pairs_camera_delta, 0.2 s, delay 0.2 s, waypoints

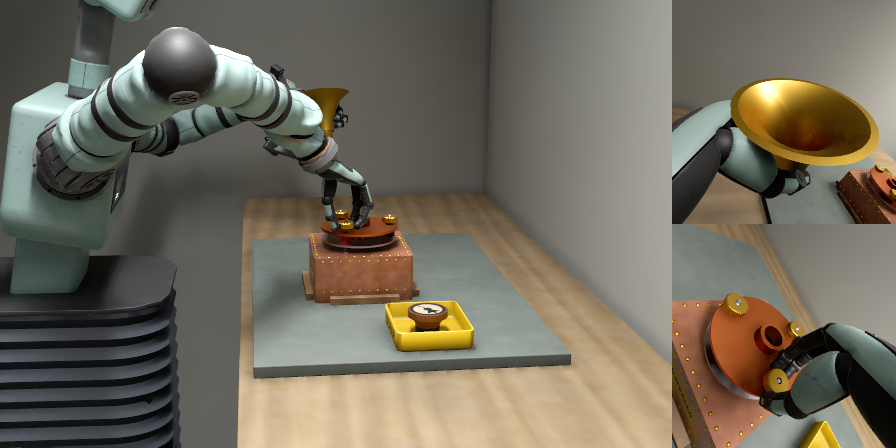R 15 -2 1549, 1 97 25, 87 -13 48, 23, tips 12 22 105, 20 57 106, 5 58 105. L -20 -211 1978, 9 53 -84, -100 3 -8, 27, tips 13 -19 104, 20 -58 105, 5 -60 105. Base. Camera 1363, -1 -97 -25

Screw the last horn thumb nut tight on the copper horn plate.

R: position x=+0 y=+1 z=+0 rotation rx=+0.5 ry=+1.3 rz=+0.9 grip=-16 thumb thumb_x=+1 thumb_y=+3 thumb_z=-1 index index_x=+0 index_y=-2 index_z=-1 middle middle_x=+0 middle_y=-1 middle_z=-1 | L: position x=+0 y=+0 z=+1 grip=-14 thumb thumb_x=+1 thumb_y=-12 thumb_z=-3 index index_x=-1 index_y=+6 index_z=-2 middle middle_x=+0 middle_y=+6 middle_z=-2 | base forward=+0 left=+0 turn_left=-0.1
